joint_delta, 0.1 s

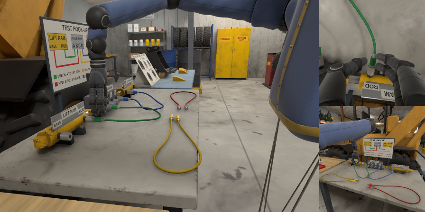R joints 106 18 -114 91 -70 14 59, 822 -25 93, 1 0 -100, -24 97 0, 22, tips 0 -24 175, 15 21 177, -15 21 177. Torso joints 680. Base. Camera 331 758 354, 28 -92 -27, -96 -28 -2

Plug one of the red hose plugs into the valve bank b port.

R534560500605525433503503t500499501i500503501m500503501 B500500500
